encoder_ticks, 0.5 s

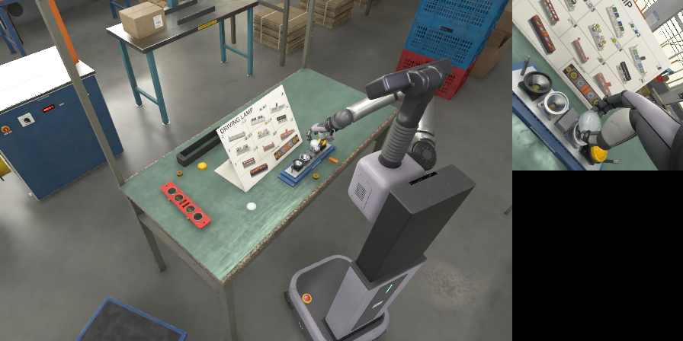R joints 127 39 44 126 -120 -39 77, 456 -36 915, 0 1 -100, 91 42 0, 32, tips 12 16 104, 20 61 105, 5 61 105, -8 36 47. Torso joints 745. Base. Camera -415 685 1915, 61 -30 -74, -43 -90 1
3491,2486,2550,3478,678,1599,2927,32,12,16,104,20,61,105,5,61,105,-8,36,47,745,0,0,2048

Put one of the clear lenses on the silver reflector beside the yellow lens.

3435,2502,2532,3455,596,1602,2969,17,15,44,96,18,46,101,5,47,100,-8,36,47,745,0,0,2048
